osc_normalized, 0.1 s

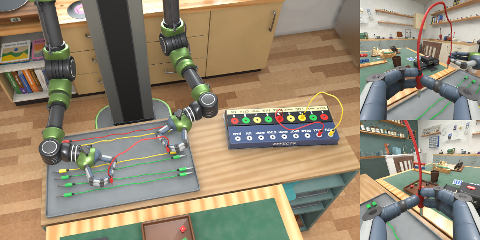R 643 -93 165, 77 63 -14, 64 -77 6, 3, tips 0 -10 126, 12 9 130, -12 12 131. L 581 113 196, 82 -56 -9, -57 -82 -7, 3, tips 0 9 125, 12 -11 130, -12 -12 130. Base. Camera 1233 34 1269, -58 11 -81, 19 98 0

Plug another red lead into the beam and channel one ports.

[0.001, -0.006, -0.001, 0.000, 0.000, 0.000, 1.00, 0.000, 0.000, 0.000, 0.000, 0.000, 0.000, 0.000, 0.000, 0.000, -0.001, -0.008, 0.001, 0.000, 0.000, 0.000, 1.00, 0.000, 0.000, 0.000, 0.000, 0.000, 0.000, 0.000, 0.000, 0.000, 0.000, 0.024, 0.009]
